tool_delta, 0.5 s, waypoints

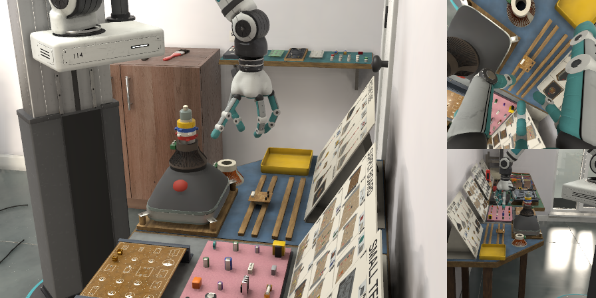R 59 497 1398, 1 100 -1, 84 -1 -54, 44, tips 0 -29 145, 111 -36 131, 18 25 145, -18 25 145, -111 -36 131. Base. Camera 710, -1 37 93, 100 2 0

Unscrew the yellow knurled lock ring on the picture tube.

R474469411501500550510t500495501i502499498m503504502r497504502l499499499 B500500500
